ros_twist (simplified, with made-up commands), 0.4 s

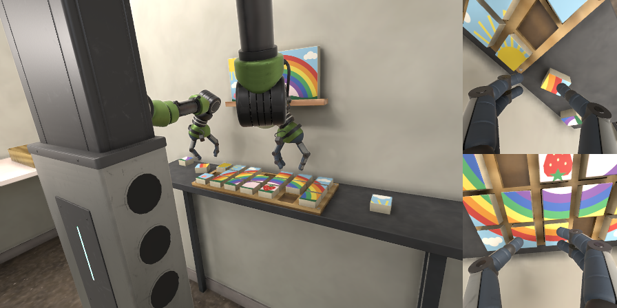R 475 -111 86, 7 2 -100, 0 100 2, 53, tips 0 -35 145, 12 34 147, -12 35 146. L 469 272 88, 26 1 -97, -64 75 -16, 53, tips 0 36 146, 12 -34 147, -12 -35 147. Base. Camera -329 -454 408, 77 57 -29, 57 -82 -10

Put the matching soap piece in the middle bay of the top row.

right_twist: {linear: {x: 0.000, y: 0.000, z: 0.000}, angular: {x: 0.00, y: 0.00, z: 0.00}}
right_gripper: {position: 0.053}
right_thumb: {thumb_x: 0.000, thumb_y: 0.000, thumb_z: 0.000}
right_index: {index_x: 0.000, index_y: 0.000, index_z: 0.000}
right_middle: {middle_x: 0.000, middle_y: 0.000, middle_z: 0.000}
left_twist: {linear: {x: 0.009, y: 0.044, z: -0.003}, angular: {x: 0.36, y: 0.36, z: -1.73}}
left_gripper: {position: 0.054}
left_thumb: {thumb_x: 0.000, thumb_y: 0.000, thumb_z: 0.000}
left_index: {index_x: 0.000, index_y: 0.000, index_z: 0.000}
left_middle: {middle_x: 0.000, middle_y: 0.000, middle_z: 0.000}
cmd_vel: {linear: {x: 0.000, y: 0.000}, angular: {z: 0.000}}
